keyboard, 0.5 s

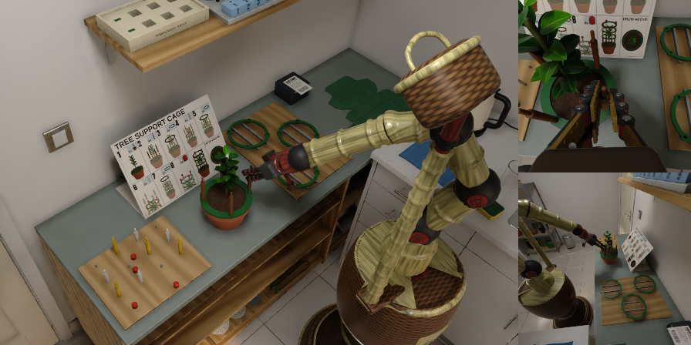R 47 1237 1096, -49 76 42, 65 0 76, 12. Camera 1463, 5 75 66, 100 -6 0

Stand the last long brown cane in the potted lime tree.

> d1 f5 x12
